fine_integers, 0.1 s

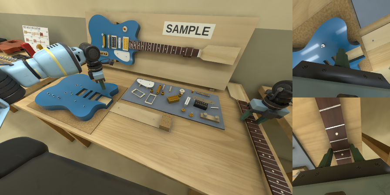R 604 -429 861, -1 0 -100, -10 -100 0, 54. L 577 395 926, 0 0 -100, -74 -67 0, 0. Base. Head 15 45. Camera 196 21 1303, 68 18 -71, 26 -97 0
60361,-42860,86105,31374,-1560,-100,5420,57716,39489,92597,-28716,12700,80,0,0,0,0,2639,7849

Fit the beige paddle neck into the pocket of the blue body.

60367,-42881,86126,31374,-1561,-97,3631,57717,39484,92587,-28717,12701,83,14,-22,-3,-1,2646,7838
